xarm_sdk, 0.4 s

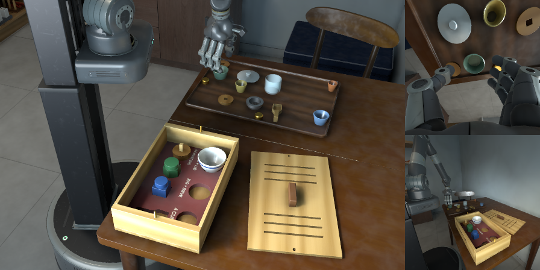R 395 230 82, 4 6 -100, -57 -82 -7, 80, tips 0 -53 176, 30 50 178, 0 50 178, -30 50 178. Base. Camera 357 -1231 936, -1 77 -64, 100 2 1
arm.set_servo_cartesian([395.1, 230.1, 82.4, -176.0, 0.1, -34.8])
arm.set_gripper_position(448)
arm.move_thumb(0.0, -53.2, 176.1)
arm.move_index(30.3, 50.3, 177.8)
arm.move_middle(0.0, 50.5, 178.3)
arm.move_ring(-30.3, 50.0, 177.7)
base.move(0.0, 0.0, 0.0)

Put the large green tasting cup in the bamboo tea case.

arm.set_servo_cartesian([395.1, 230.0, 66.3, -176.0, 0.1, -34.8])
arm.set_gripper_position(403)
arm.move_thumb(0.0, -48.2, 176.1)
arm.move_index(30.3, 45.4, 177.8)
arm.move_middle(0.0, 45.6, 178.3)
arm.move_ring(-30.3, 46.2, 178.2)
base.move(-0.1, 0.0, 0.0)
